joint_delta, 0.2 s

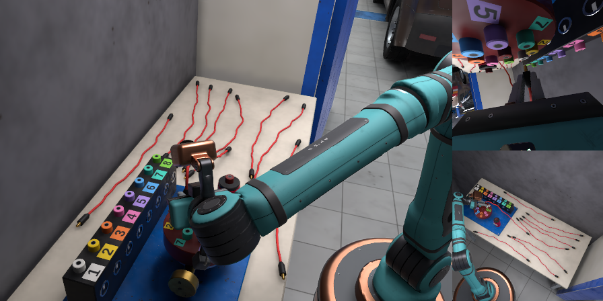R joints -37 10 99 -61 90 112, 698 232 171, 39 -80 -46, 90 44 0, 14. Base. Camera 599 834 704, 4 -83 -56, -99 -10 7

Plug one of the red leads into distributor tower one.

R499501502497500501487 B500500500
